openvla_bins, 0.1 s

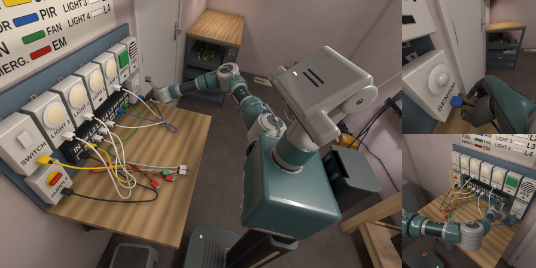R -320 -209 1093, -79 32 53, 20 -68 71, 14, tips 14 26 124, 15 68 125, 7 44 74, -10 41 65, -22 39 59. Base. Camera 738, 15 -69 -71

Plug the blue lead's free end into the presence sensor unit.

128 128 128 128 128 128 21 128 128 128 128 128 128 128 128 128 128 128 128 128 128 128 128 128 128
